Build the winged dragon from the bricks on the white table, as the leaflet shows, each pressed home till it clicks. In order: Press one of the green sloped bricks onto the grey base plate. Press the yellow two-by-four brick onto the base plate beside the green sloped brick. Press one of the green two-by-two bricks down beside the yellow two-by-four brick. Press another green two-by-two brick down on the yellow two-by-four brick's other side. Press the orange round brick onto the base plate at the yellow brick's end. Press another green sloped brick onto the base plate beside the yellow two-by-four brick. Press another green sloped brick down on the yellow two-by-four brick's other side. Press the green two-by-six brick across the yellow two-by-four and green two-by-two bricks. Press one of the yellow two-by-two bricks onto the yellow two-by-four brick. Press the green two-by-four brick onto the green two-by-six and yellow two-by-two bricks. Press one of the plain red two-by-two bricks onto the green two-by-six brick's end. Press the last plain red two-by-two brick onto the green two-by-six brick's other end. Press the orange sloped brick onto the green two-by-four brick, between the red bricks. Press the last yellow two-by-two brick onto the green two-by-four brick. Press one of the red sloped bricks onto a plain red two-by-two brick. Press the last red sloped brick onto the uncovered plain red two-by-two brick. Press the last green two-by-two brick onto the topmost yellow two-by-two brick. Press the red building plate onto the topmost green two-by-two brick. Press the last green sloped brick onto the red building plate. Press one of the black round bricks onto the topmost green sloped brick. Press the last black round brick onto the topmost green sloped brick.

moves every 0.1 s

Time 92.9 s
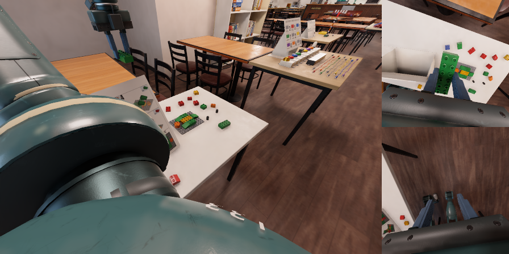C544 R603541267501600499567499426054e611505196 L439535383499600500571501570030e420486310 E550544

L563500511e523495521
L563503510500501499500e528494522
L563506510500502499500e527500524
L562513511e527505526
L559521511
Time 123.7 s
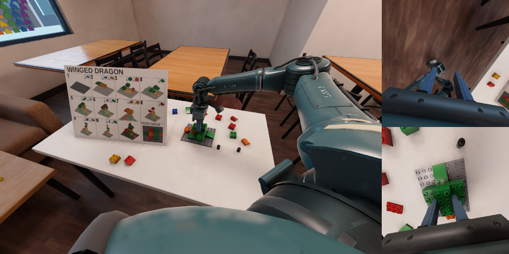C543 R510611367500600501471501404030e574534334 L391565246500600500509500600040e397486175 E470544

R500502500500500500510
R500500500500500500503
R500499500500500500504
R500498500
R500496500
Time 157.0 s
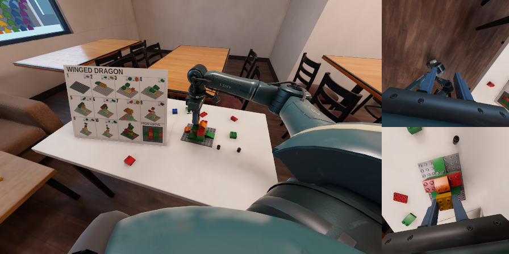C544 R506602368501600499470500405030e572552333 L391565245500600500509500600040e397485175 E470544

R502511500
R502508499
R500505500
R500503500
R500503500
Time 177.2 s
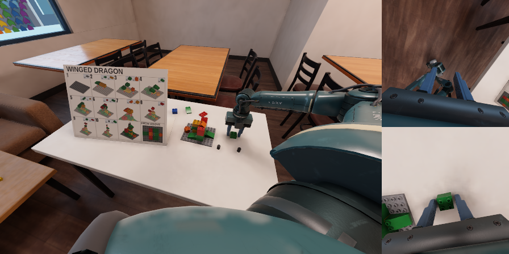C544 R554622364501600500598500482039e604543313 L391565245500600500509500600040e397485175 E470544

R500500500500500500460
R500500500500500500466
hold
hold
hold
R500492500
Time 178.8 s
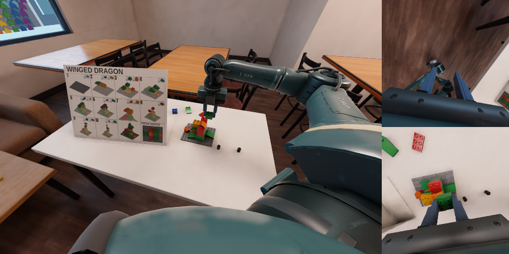C544 R518592367501600499596499473030e585540328 L391565245500600500509500600040e397485175 E470544

R452508505
R469514503501502501500
R486514501
R496509500
R499504500500500500500
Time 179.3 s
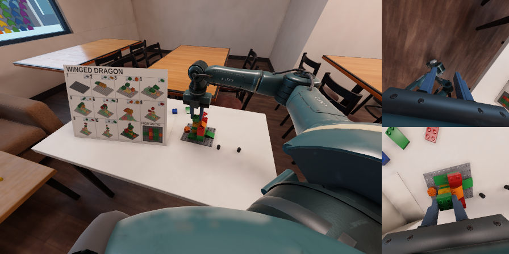C544 R506598368500600500596500471030e573543334 L391565245500600500509500600040e397485175 E470544

hold
hold
R501503501
R500506501
R500506500
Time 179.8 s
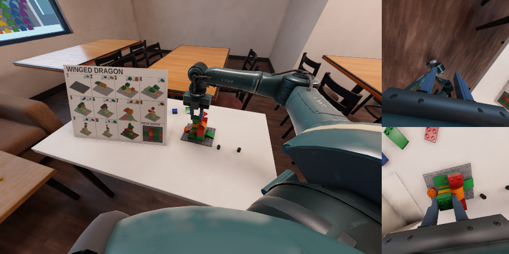C544 R506599369501600500596499471030e573543334 L391565245500600500509500600040e397485175 E470544

R500504500
R500503500
R500504500
R500507500
R500511500
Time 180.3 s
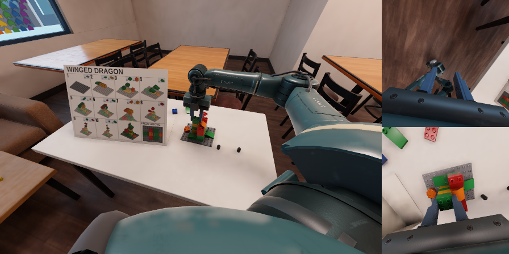C543 R506601369501600500596500471030e572544334 L391565245500600500509500600040e397485175 E470544

R500511500
hold
hold
R500504500
R500501500500500500510
R500500500500500500503
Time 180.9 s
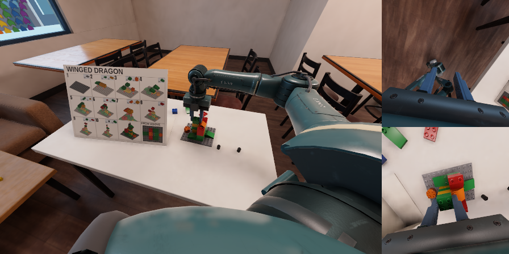C544 R506601369501600500596500471034e573544333 L391565245500600500509500600040e397485175 E470544

R500500500500500500508
R500498500
R500496500
R500490500
R501483501500499500500
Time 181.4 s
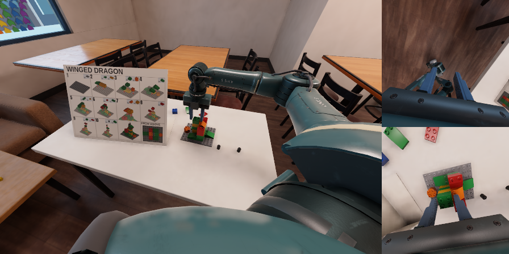C544 R506599369501600500596500471039e573544334 L391565245500600500509500600040e397485175 E470544

R508477506500491500500
R516474512500483500514
R519479514499482500500
R518486513499485500500
R511494508500491499500
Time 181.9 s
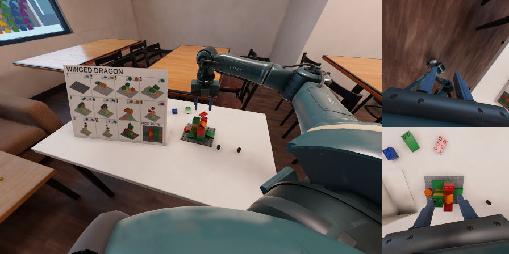C544 R514588374500600499600500497053e576540333 L391565245500600500509500600040e397485175 E470544

R504498503
hold
hold
R500500500 B502501499
B506506494
B513512488
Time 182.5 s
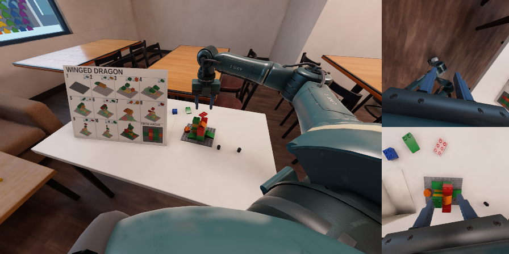C544 R514587375501600500600499498053e576539333 L391565245500600500509500600040e396485175 E470544

B520518482
B527523477
B532527472
B536530469
B538532467
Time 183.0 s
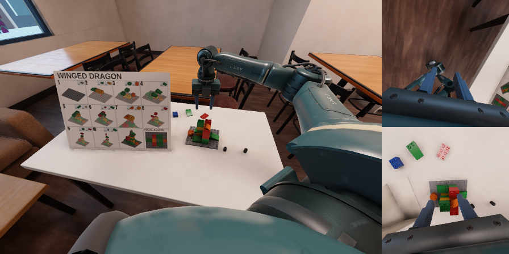C544 R515587375501600500600499498053e576539333 L391565245500600500509500600040e397485175 E470544

B540534465
B540534465
B539532466
B536530469
B532527472
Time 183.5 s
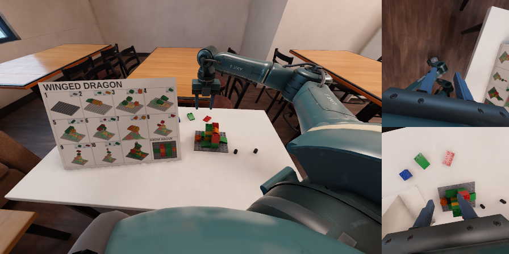C544 R515587375501600500600499498053e576539332 L391565245500600500509500600040e397485175 E470544

B526523477
B520517482
B514512487
B507506493
hold
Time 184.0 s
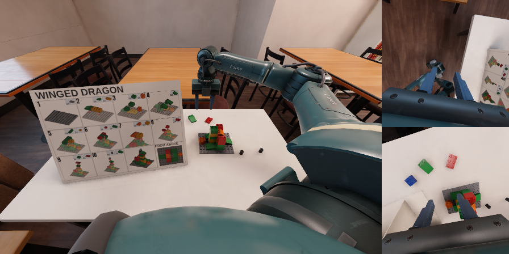C544 R515588375501600500600499498053e576539332 L391565245500600500509500600040e397485175 E470544

hold
R506510509500505500500 B500500500
R511523520500512500500
R515533529500518500500
R518538533500523500500
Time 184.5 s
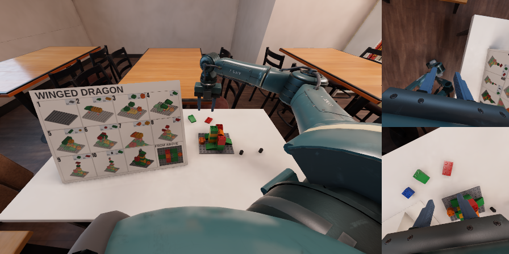C544 R519596382501600499598499482053e575542333 L391565245500600500509500600040e397485175 E470544

R520541534500525500500
R518540531501523500500
R512532522501517500500
R506522512501510501500
R503512505501505501500
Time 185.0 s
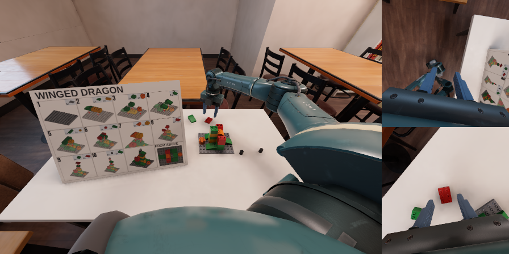C544 R526614395500600499586499449053e568549334 L391565245500600500509500600040e397485175 E470544

hold
R500500500
hold
R500501500
R500511500
R500521500
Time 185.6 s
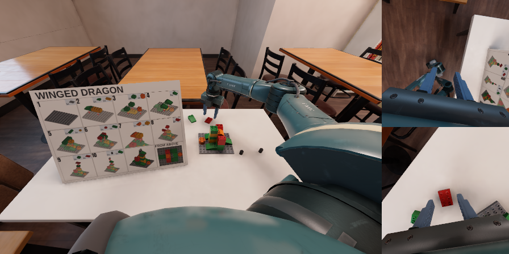C544 R527617396500600500585500447053e568550334 L391565245500600500509500600040e397485175 E470544

R500520501
R500512501
R499505500
hold
hold
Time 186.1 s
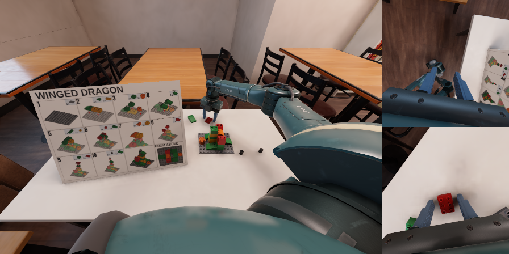C544 R526623396500600500585500448053e566553334 L391565245500600500509500600040e397485175 E470544

R501500500500500500460
R501500500500500500460
R500500500500500500460
R500500500500500500460
R500500500500500500466
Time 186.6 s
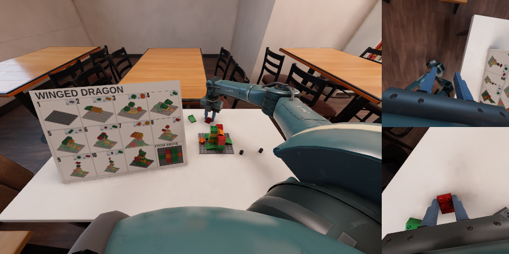C544 R527623396500600500585500448031e566553334 L391565245500600500509500600040e397485175 E470544

hold
hold
hold
R500491500
R500479499500501500500
R501464492500508500500
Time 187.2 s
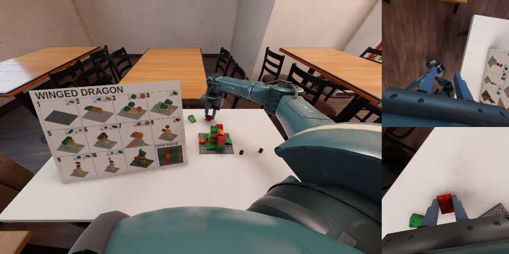C544 R527619396500600500585500447031e568551334 L391565245500600500509500600040e397485175 E470544

R502454483500517500500
R503451471500526500500
R502454460499532500500
R501461452499536500500
R501470446499537500500
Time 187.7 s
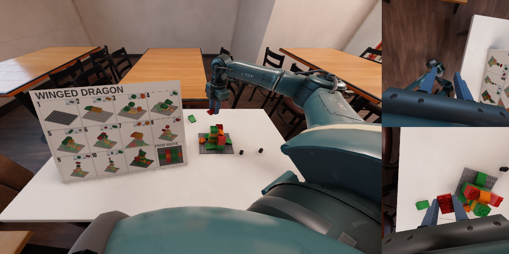C544 R528593376500600501543501410031e584542329 L391565245500600500509500600040e397485175 E470544

R500484442498535500500
R497497442498532501500
R494507454499524500500
R492511469499515500500
R494509484499508500500
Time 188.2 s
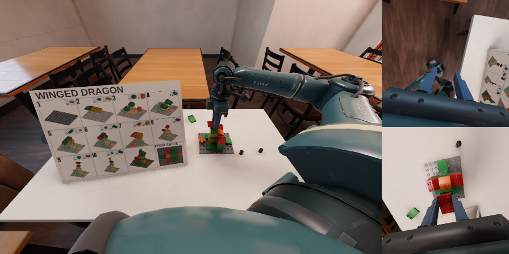C544 R526593354501600501502501400031e594542322 L391565245500600500509500600040e397485175 E470544

hold
hold
hold
R500503500e501496500
R500507500e500498500
R501506500
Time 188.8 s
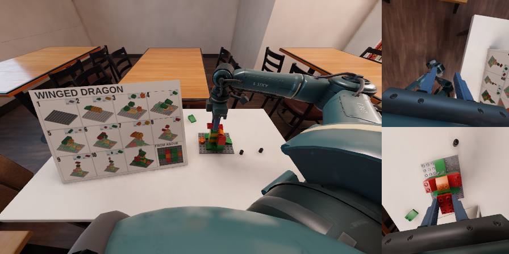C544 R525595352500600500499500400031e594541322 L391565245500600500509500600040e397485175 E470544

R500505500
R500504500
R500504500
R500507500
R500511500
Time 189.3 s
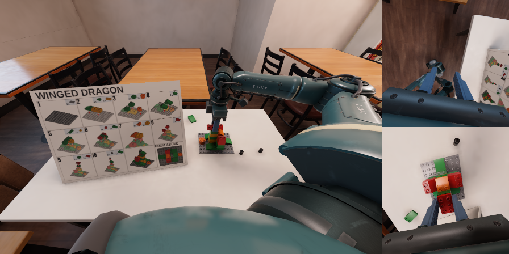C544 R525597353500600501499501400031e594542322 L391565245500600500509500600040e397485175 E470544

R500511500
hold
hold
R501505500
R501501500500500500510
R501500500500500500503
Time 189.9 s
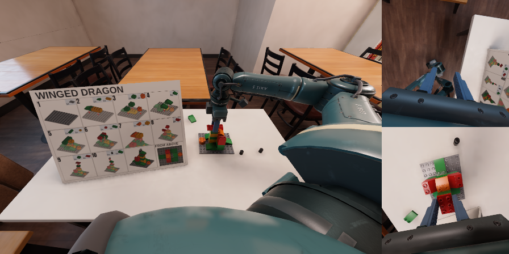C544 R525598352500600501499501400035e594542322 L391565245500600500509500600040e397485175 E470544

R500500500500499500507
R500498500
R500496500500500500500
R501490502500502500500
R501483507500504500514
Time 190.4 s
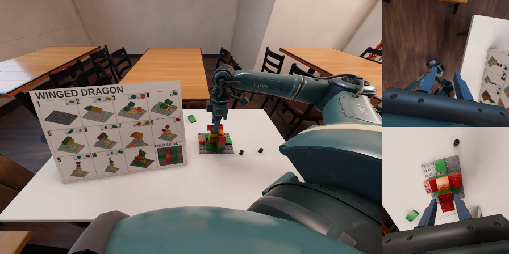C544 R526595353500600501498501400044e594541322 L391565245500600500509500600040e397485175 E470544

R497482524500512500500
R491486542500521500500
R480495552500528500500
R470505553500533500500
R465518551500536500500e447504524
